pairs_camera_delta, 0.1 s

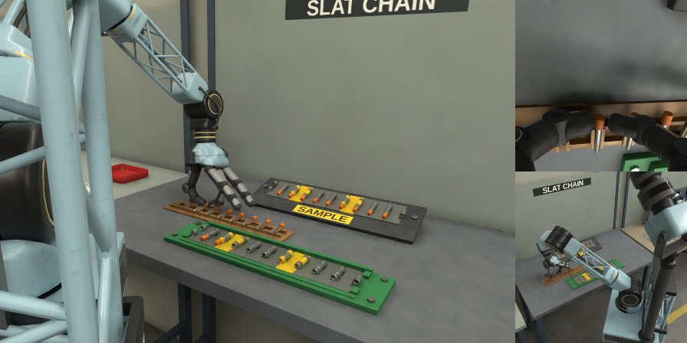R -139 96 1078, 3 100 5, 84 0 -55, 13, tips 0 -19 158, 30 125 157, 0 17 160, -30 124 157. Camera 394, 2 -96 -26

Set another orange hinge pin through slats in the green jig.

position x=+0 y=+0 z=+0 grip=-10 thumb thumb_x=+0 thumb_y=+5 thumb_z=+0 index index_x=+0 index_y=-1 index_z=+1 middle middle_x=+0 middle_y=-5 middle_z=+0 ring ring_x=+0 ring_y=+1 ring_z=+0
